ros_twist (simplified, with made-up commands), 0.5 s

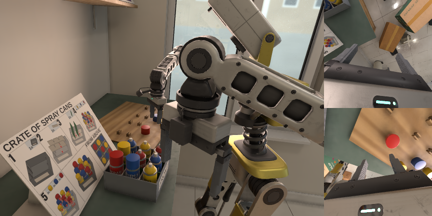R 364 -239 114, 0 0 -100, 36 -93 0, 63. L 386 395 308, 0 0 -100, -57 82 0, 110. Base. Camera 496 709 566, -15 -91 -38, -99 14 6

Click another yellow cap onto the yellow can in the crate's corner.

right_twist: {linear: {x: -0.106, y: -0.187, z: -0.053}, angular: {x: 0.00, y: 0.00, z: 0.00}}
right_gripper: {position: 0.063}
left_twist: {linear: {x: 0.000, y: 0.000, z: 0.000}, angular: {x: 0.00, y: 0.00, z: 0.00}}
left_gripper: {position: 0.110}
cmd_vel: {linear: {x: 0.000, y: 0.000}, angular: {z: 0.000}}
